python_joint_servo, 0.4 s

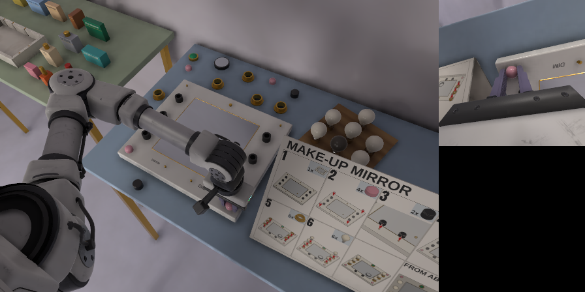R joints -49 86 103 136 103 84 91, 546 -112 44, 1 0 -100, 0 100 0, 23. Torso joints 668. Base. Camera 291 -287 787, 44 33 -83, 53 -85 -6
arm.servo_j([-0.847, 1.493, 1.803, 2.380, 1.805, 1.465, 1.583])
arm.gripper.move(0.023)
torso.move(0.668)
base.move(0.000, 0.000, 0.000)

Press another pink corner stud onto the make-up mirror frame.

arm.servo_j([-0.847, 1.494, 1.801, 2.381, 1.802, 1.466, 1.583])
arm.gripper.move(0.041)
